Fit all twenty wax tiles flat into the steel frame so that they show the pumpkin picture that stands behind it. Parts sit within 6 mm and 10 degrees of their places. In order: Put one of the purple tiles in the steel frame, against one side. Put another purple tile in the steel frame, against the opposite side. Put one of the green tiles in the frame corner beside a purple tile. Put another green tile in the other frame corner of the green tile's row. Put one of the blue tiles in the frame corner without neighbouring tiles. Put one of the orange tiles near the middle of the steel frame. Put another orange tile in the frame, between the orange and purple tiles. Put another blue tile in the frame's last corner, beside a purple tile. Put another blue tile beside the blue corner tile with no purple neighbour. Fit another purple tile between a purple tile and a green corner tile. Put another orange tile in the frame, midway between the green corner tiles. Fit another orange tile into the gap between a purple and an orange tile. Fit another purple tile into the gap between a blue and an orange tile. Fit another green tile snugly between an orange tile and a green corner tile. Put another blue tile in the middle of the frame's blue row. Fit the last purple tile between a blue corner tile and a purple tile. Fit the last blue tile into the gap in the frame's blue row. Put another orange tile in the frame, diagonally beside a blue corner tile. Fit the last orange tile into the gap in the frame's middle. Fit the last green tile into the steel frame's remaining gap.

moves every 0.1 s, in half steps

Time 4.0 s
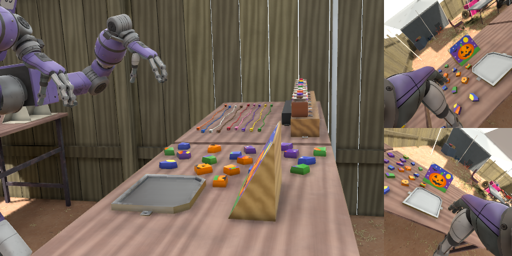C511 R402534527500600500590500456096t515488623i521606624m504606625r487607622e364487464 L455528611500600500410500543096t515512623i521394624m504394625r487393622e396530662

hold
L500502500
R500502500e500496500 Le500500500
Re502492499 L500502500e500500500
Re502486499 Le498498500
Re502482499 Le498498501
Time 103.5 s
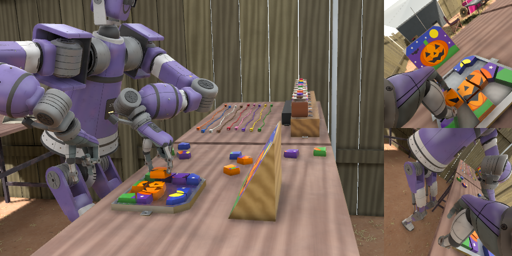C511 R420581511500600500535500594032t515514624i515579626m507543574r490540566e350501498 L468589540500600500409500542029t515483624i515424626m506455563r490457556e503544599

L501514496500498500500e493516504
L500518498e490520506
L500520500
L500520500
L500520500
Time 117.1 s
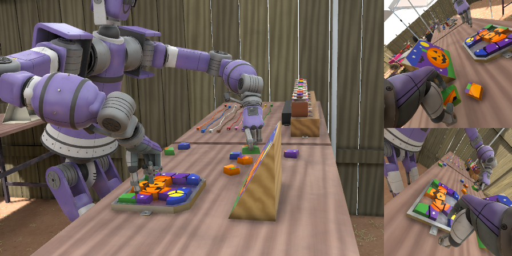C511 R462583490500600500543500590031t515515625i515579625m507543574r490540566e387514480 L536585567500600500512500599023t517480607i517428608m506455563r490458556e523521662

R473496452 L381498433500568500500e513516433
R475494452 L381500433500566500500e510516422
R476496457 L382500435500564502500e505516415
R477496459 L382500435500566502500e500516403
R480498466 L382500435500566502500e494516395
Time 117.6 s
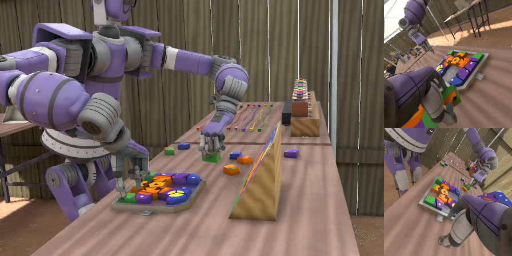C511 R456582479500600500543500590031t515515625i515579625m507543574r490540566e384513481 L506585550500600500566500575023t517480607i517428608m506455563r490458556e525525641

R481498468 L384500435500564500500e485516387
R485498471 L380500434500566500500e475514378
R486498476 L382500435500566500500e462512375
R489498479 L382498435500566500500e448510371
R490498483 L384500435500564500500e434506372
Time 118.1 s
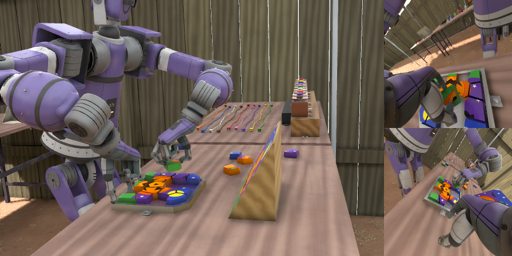C511 R452581472500600500543500590031t515515625i515579625m507543574r490540566e384512481 L476585533500600500597500526023t517480607i517428608m506455563r490458556e517528610

R493500488 L386504438500562500500e419506374
R494498490 L392506439500558500500e406502383
L409514452500550500500e407504404
L427522461498540500500e416506425
R500500500 L456528477498524500500
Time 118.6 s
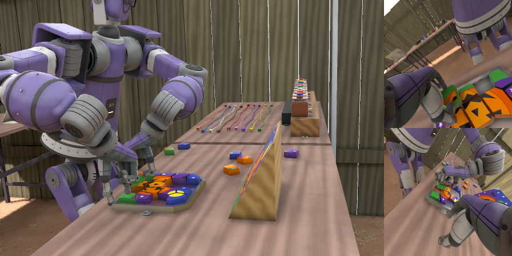C511 R451581470500600500543500590031t515515625i515579625m507543574r490540566e384512481 L452589520500600500598500481023t517480607i517428608m506455563r490458556e495529582

L480530489498512500500
L495520497
L500508500500500500500
L500500500
hold
L500500500
L502506500
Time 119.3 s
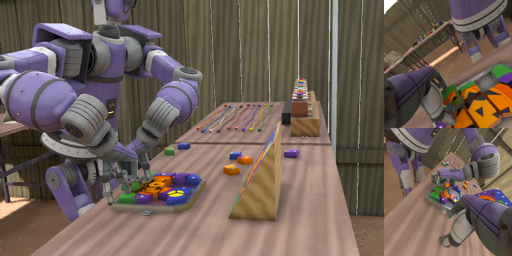C511 R451581470500600500543500590031t515515625i515579625m507543574r490540566e384512481 L451592519500600500598500479023t517480607i517428608m506455563r490458556e491531579

L502514500
L502520500e489518501
L500520500e487522501
L500516500
L500512500t501491497i501509497r500499500
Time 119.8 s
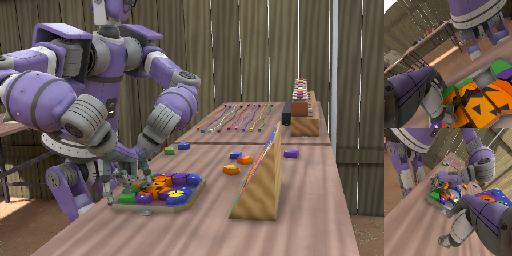C511 R451581470500600500543500590031t515515625i515579625m507543574r490540566e384512481 L451597519500600500598500479023t517480607i517428608m506455563r490458556e489535580

L500506500t500497499i500503499
L500504500t500501500i500499500r500501500
Lr500501500
Lt500503500i500497500
Lt499503500i500497500
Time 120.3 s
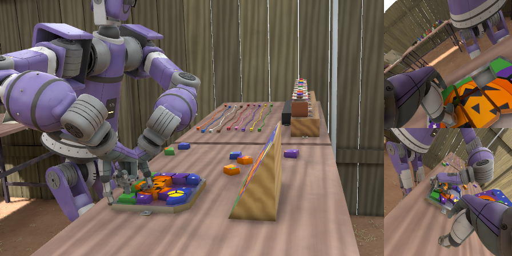C511 R451581470500600500543500590031t515515625i515579625m507543574r490540566e384512481 L451598519500600500598500479025t517481607i517427608m506455563r490458556e488535580

Lt499503500i499496500m500500501
Lm500501504r500501503
R503500503t500503500i500497500 L500496500t500500499m500501507r500501505
R515500514500506500500t500504500i501496500m500500499 L503482505r500501505
R531502533500510500500t500502500i500498500m499500500 L511466515500494500500m500500504r500501505
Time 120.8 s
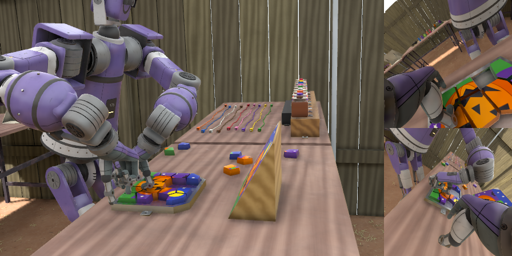C511 R452581471500600500544500590028t515517625i515576625m507543574r490540566e384512481 L451596519500600500598500479029t516483607i516423608m506457569r490459561e489535580

R551502552500516500500 L526462542500484500500m500500503r500500504
R568504573500522500500 L543466573500472500500m500500503r500500503
R577504588500528500500 L556476597500464502500m500500503r500500502e607500616
R582504597500530498500 L561484608501460502500e600498635
R584504600500532498500 L562490613501458502500r500500501e583498643
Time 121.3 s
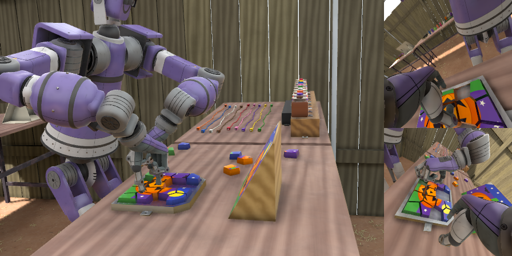C511 R469582490500600500561501579027t515517625i515576625m506543574r490540566e388514480 L462589538500600499600500504029t516483607i516423608m506457574r490460565e512534604

R583506604500532498500 L563492615502458500500e566496653
R582504608500532498500 L565490616500456500500e550490659
R580504609500532498500e569508495 L565492616502456500500e531484661
R574506608502532500500 L564494613502458500500e515480661
R573502609500534498500 L566492614502458500500e497472664
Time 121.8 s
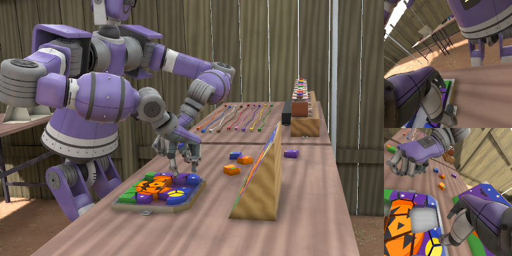C511 R489584518500600500581501559027t515517625i515576625m506543574r490540566e404517479 L478586568500600499591500541029t516483607i516423608m506457574r490460566e523531645

R572506613500534500500 L567494616502458500500e481468664
R570504615500534500500 L565492616502458500500e463462660
R566506614500532498500 L564492613500458500500e447458650
R563504615500534498500 L566492614500456500500e433450640
R562506615500534498500 L566494614502458500500e425446623
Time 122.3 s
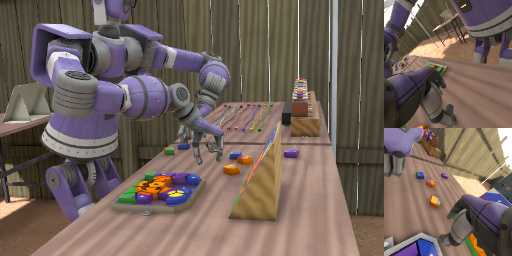C511 R507585548499600500594501533027t515517625i515576625m506543574r490540566e431526487 L495584597500600499569500573029t516483607i516423608m506457574r490460566e512521685

R561504617500534498500 L566492614502456500500
R557504618500532500500 L566492612500456500500
R552506621500532500500 L566492614500458500500
R551506622500532498500 L566492614502458500500
R547506621500532498500e582524624 L563492611502458500500
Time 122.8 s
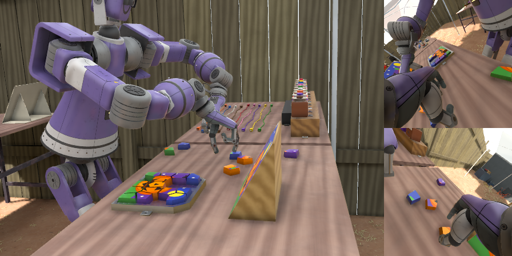C511 R521586579500600500600500505027t515517625i515576625m506543574r490540566e458538512 L512582627500600500536500593029t516483607i516423608m506457574r490460566e490506708

R544508619500530500500e572514630 L561492608500458500500
R540510611498528500500e556510628 L559494602500462500500
R532518595500524500500e537514615 L550494587500468500500
R524522576500518498500e521512594 L542494571502474500500
R515528547500512498500 L528496551502480500500
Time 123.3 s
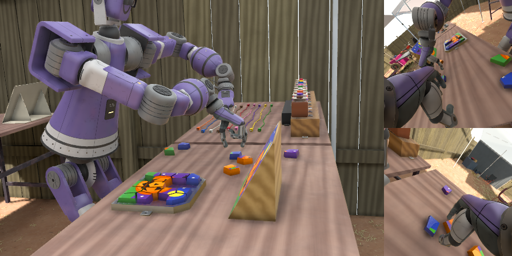C511 R530590605500600500598500482027t515517625i515576625m506543574r490540566e470541542 L525580652500600499505501600029t516483607i516423608m506457574r490460566e477499714

R508528525 L520498534502486499500
R502520509500502500500 L510500517500492498500
L505500505
R500500500
hold
hold
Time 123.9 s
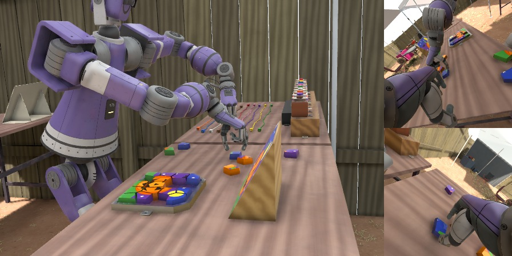C511 R531593609500600500598500479027t515517625i515576625m506543574r490540566e470543547 L528580656500600500498500600029t516483607i516423608m506457574r490460566e475498714

hold
R501506504
R501510511500498500500
R499516510
R499520504
R500518500
